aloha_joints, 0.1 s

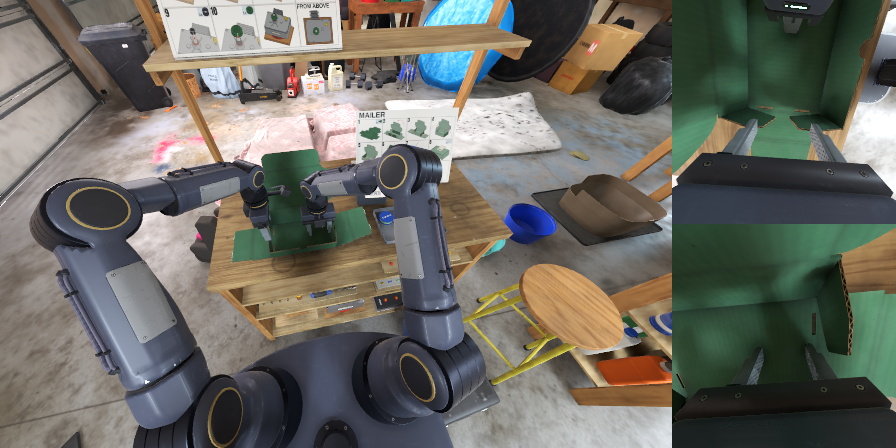R joints -12 57 8 79 -32 54 38, 542 -55 895, 1 0 -100, -1 -100 0, 59. L joints 0 47 20 82 -39 64 -55, 541 119 964, 1 0 -100, -100 0 -1, 75. Torso joints 554. Base. Head -12 52. Camera 43 -15 1562, 61 -12 -78, -20 -98 0
[0.001, 0.824, 0.351, 1.426, -0.680, 1.114, -0.956, 0.68, -0.204, 0.999, 0.135, 1.373, -0.565, 0.951, 0.665, 0.54, 0.554, 0.000, 0.000, 0.000, -0.202, 0.902]

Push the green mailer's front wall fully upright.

[0.010, 0.847, 0.345, 1.424, -0.682, 1.098, -0.960, 0.47, -0.196, 1.022, 0.130, 1.376, -0.569, 0.929, 0.664, 0.54, 0.553, 0.000, 0.000, 0.000, -0.202, 0.901]
